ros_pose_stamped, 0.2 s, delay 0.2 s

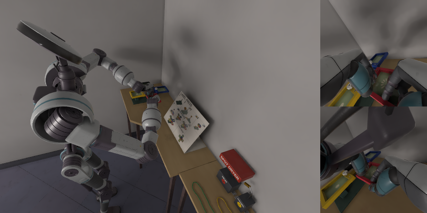R 592 365 92, -25 70 -67, 94 33 0, 1, tips 23 42 153, 26 70 155, 9 56 78. L 633 436 116, 29 17 -94, -67 -67 -33, 0, tips 30 -54 100, 26 -60 154, 8 -54 93. Base. Camera 200 -827 1019, 30 72 -62, 93 -36 3
right_pose: {position: {x: 0.5924, y: 0.3646, z: 0.0923}, orientation: {x: -0.529, y: -0.745, z: -0.234, w: 0.332}}
right_gripper: {position: 0.0010}
right_thumb: {thumb_x: 0.0231, thumb_y: 0.0418, thumb_z: 0.1528}
right_index: {index_x: 0.0262, index_y: 0.0705, index_z: 0.1549}
right_middle: {middle_x: 0.0087, middle_y: 0.0560, middle_z: 0.0785}
left_pose: {position: {x: 0.6334, y: 0.4356, z: 0.1157}, orientation: {x: -0.908, y: 0.382, z: -0.103, w: 0.137}}
left_gripper: {position: 0.0000}
left_thumb: {thumb_x: 0.0299, thumb_y: -0.0537, thumb_z: 0.1002}
left_index: {index_x: 0.0258, index_y: -0.0595, index_z: 0.1536}
left_middle: {middle_x: 0.0082, middle_y: -0.0543, middle_z: 0.0931}
base: {forward: 0.0000, left: 0.0000, turn_left: 0.000}

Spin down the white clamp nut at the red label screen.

right_pose: {position: {x: 0.5917, y: 0.3656, z: 0.0929}, orientation: {x: -0.525, y: -0.747, z: -0.234, w: 0.333}}
right_gripper: {position: 0.0000}
right_thumb: {thumb_x: 0.0249, thumb_y: 0.0700, thumb_z: 0.1415}
right_index: {index_x: 0.0293, index_y: 0.0424, index_z: 0.1418}
right_middle: {middle_x: 0.0087, middle_y: 0.0554, middle_z: 0.0790}
left_pose: {position: {x: 0.6168, y: 0.4692, z: 0.1135}, orientation: {x: -0.908, y: 0.382, z: -0.104, w: 0.137}}
left_thumb: {thumb_x: 0.0298, thumb_y: -0.0545, thumb_z: 0.0999}
left_index: {index_x: 0.0253, index_y: -0.0606, index_z: 0.1536}
left_middle: {middle_x: 0.0081, middle_y: -0.0548, middle_z: 0.0928}
base: {forward: -0.0001, left: 0.0000, turn_left: 0.000}
